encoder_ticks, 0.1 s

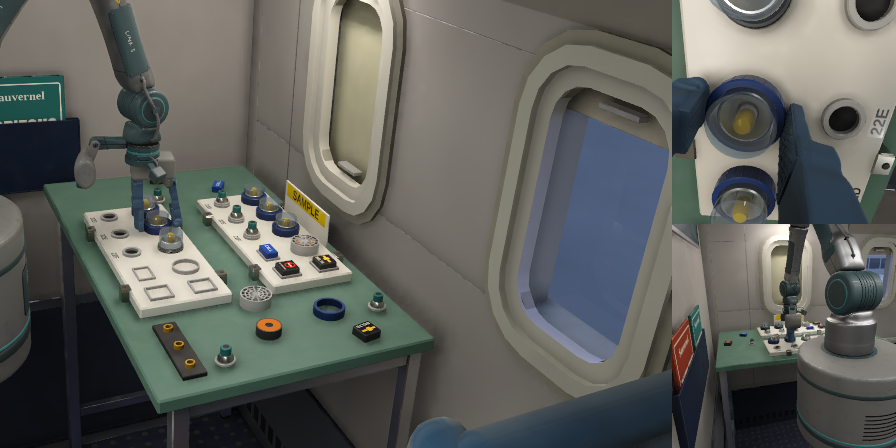R joints -12 31 132 -3 18 -65, 414 79 39, -1 -2 -100, -98 18 0, 57. Torso joints 159. Base. Camera -18 -1403 755, 47 78 -41, 88 -47 9
1910,2399,3547,2016,2252,1313,57,159,0,0,2048

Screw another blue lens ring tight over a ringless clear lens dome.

1898,2406,3529,2056,2258,1644,52,159,0,0,2048
